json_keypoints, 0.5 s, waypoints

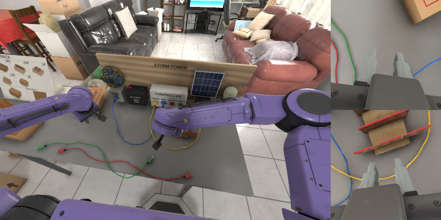R 431 1 119, 40 -14 -90, -33 -94 0, 32. L 456 433 119, 20 37 -91, 88 -48 0, 32. Base. Camera 127 9 616, 65 7 -76, 11 -99 0
{"right": {"points": [383.1, 18.3, 227.6, 439.9, 25.8, 119.0, 423.0, -22.9, 119.1]}, "left": {"points": [431.5, 388.9, 227.6, 478.7, 420.9, 118.9, 433.5, 445.6, 118.8]}, "base": [0.0, 0.0, 0.000]}

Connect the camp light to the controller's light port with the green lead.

{"right": {"points": [277.0, 124.2, 215.4, 333.8, 121.5, 106.7, 308.5, 76.6, 106.8]}, "left": {"points": [366.8, 561.8, 219.3, 382.6, 616.6, 110.6, 331.9, 607.3, 110.8]}}
